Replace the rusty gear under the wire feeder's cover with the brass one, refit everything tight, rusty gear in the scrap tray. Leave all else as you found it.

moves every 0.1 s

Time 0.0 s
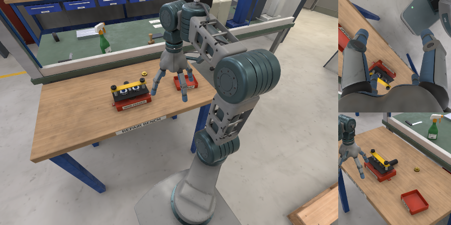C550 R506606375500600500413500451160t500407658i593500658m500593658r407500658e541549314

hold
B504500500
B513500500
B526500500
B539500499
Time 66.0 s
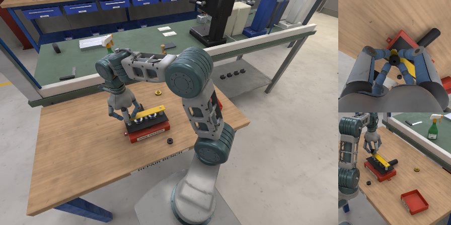C550 R452639359500600500596500527035t500473658i526500658m500527657r473500658e514556327

R500500500500516500500t500506500i494500500m500495500r505500500
R499501500500505500500t500505500i494500500r505500500
R501500500t500506500i497500500m500495500r505500500
Rt500503499i496500498m500497499r504500498e503556486
R500500500500500500500t500515492i477500487m500479489r522500488e501565485
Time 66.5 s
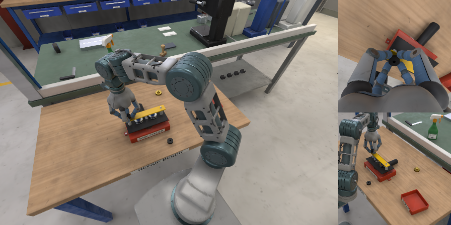C550 R452638360501600500598499520026t500478658i521500658m500523658r475500659e515559327

Rt500525484i463500474m500463475r539500473
Rt500531479i458500467m500457466r547500464
Rm500458468r545500466
Rt500529481
Ri459500468
hold
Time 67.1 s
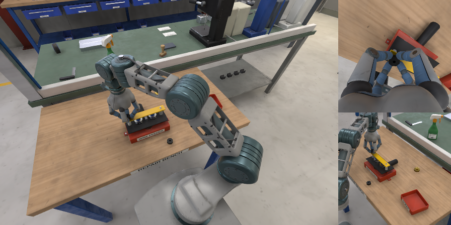C550 R452639359500600500598500519022t500480657i519500656m500521657r478500657e515573323

R501500499500494500500
R501500499500486500500
R501500499500471500500
R501500499500456500500
R501500499499447500500e501499502
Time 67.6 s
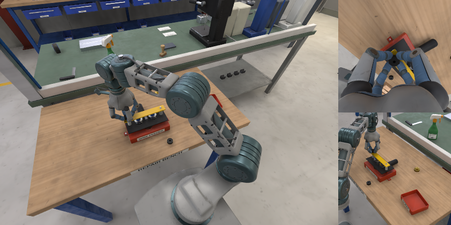C550 R452639359500600500577500563022t500480657i519500656m500521657r478500657e515571323

R501500499499444499500
R501500499500444500500
R502500500500444500500
R502500500500444500500e501499501
R502500500500444499500
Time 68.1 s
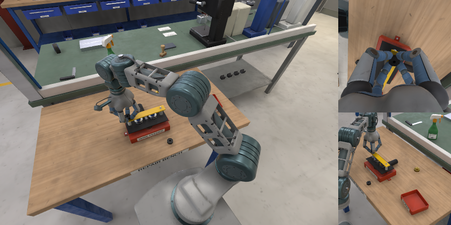C550 R452639359500600500486500599022t500480657i519500656m500521657r478500657e515570323

R502500501500444500500
R501500501499445500500e501499503
R501500501500445499500
R501500501500444499500
R501500502500444500500
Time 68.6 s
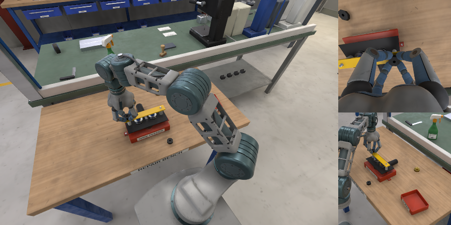C550 R452639359500600500413500549022t500480657i519500656m500521657r478500657e515569324

R500500502500445500500e499500501
R500500502500445500500
R500500502500445500500
R499500502500445500500
R499500502501445500500e499500499
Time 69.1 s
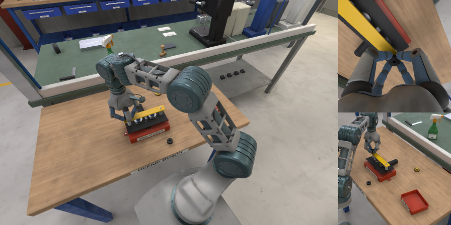C550 R452639359500600499418500443022t500480657i519500656m500521657r478500657e515568324

R499500502501445500500
R499500501500445500500
R499500501500445500500
R498500501500444501500e501500500
R498500500501444501500t500528482i459500469m499458468r545500465
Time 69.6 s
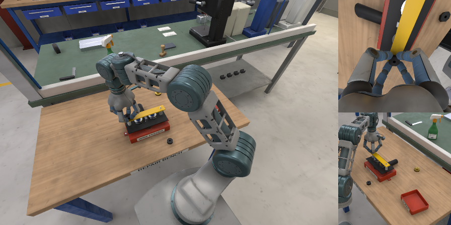C550 R453639359500600499495499400022t500480657i519500656m500521657r478500657e515567325

R498500500501445500500
R499500500500445500500
R499500500500445500500e500500500
R499500499500461500500e500507497
R499500499500482500500m499458467e500512496
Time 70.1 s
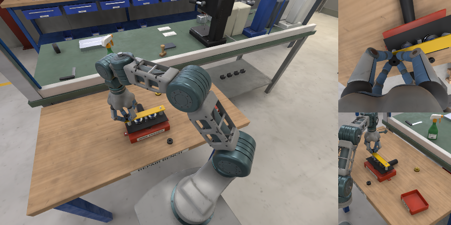C550 R452639359501600500578499438022t500480657i519500656m500521657r478500657e515567324

Rm499458468e499515496
Rm499458468e499515496
Rm499458468e499515496
R499500499500499501500t500518490i473500484m499472483r530500482e499517497
R498500499500496501500t500503499i495500498m500495498r506500498e498525498
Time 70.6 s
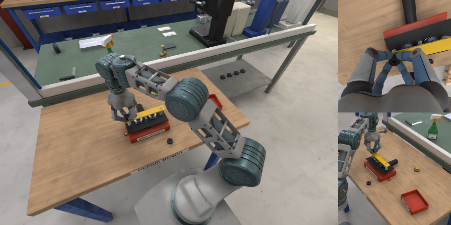C550 R452639359500600500580500440023t500480657i519500657m500521657r477500657e514575323

R499500499t500498500i502500500m500502500r498500500e498528498
R499500499500506500500t500496500i504500500m500504500r496500500e499514498
R499501499500521500500t500492500i509500500m500507500r492500500e501495498
R500501499500538500500t500491500i510500500m500509500r492500500e502480499
R501500500500550500500t500494500i510500500m500506500r495500500e504474502
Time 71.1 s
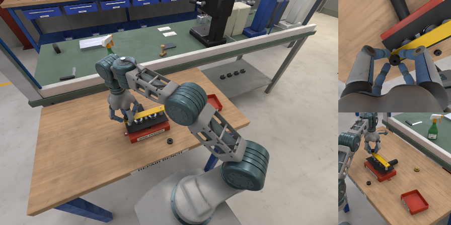C550 R452639359500600500553500415041t500470657i529500657m500530657r469500658e514579322

R501499501500555500500t500497500i504500500e504474505
R500500500500555500500
R500499499500555500500
R500499499500555500500
R500500501500555500500
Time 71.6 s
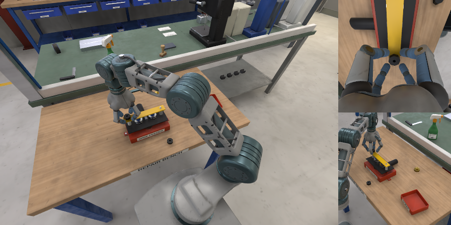C550 R452639359500600500465500406044t500469657i532500657m500531657r469500658e515572323

R500501501500555500500
R500500500500555500500e499504499
R500499500500555500500
R500500500500555500500e500496501
R500500500499555500500
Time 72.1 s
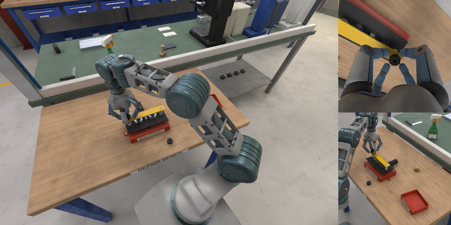C550 R452639359500600500401500490044t500469657i532500657m500531657r469500658e515572323

R500500500499555500500
R500500500500555500500e498504500
R499500500500555500500
R500500500500555500500
R501500501500555500500
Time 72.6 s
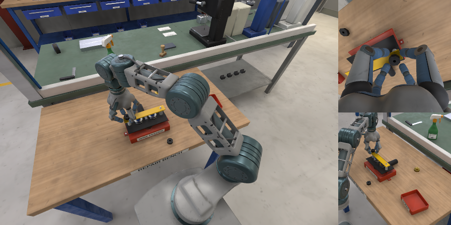C550 R452639359500600500439500579044t500469657i532500657m500531657r469500658e515572323

R500500500500555500500
R500500500500555500500
R500500500500555500500
R500500500500555500500
R500500500500555500500
